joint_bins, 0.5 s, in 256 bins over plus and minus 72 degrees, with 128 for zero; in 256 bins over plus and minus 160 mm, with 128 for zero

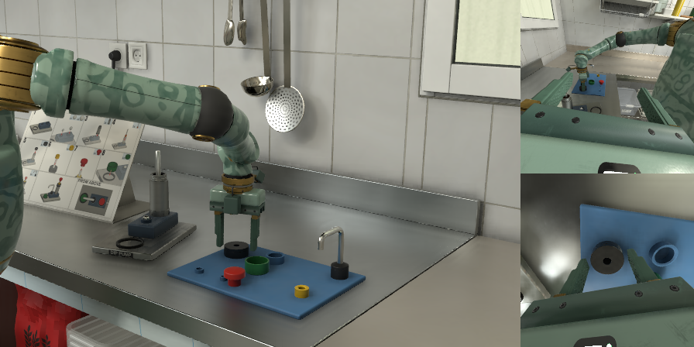R joints 78 39 -101 68 -115 79 -10, 526 -308 37, -1 1 -100, 30 -95 -1, 66. L joints 37 55 -29 109 -59 73 -95, 399 148 351, -5 -100 -7, -99 6 -12, 110. Torso joints 458. Base. Camera -638 -1153 546, 80 54 -24, 56 -83 1

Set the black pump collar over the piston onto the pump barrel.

126 127 128 126 128 127 128 153 128 128 128 128 128 128 128 255 128 128 128 128
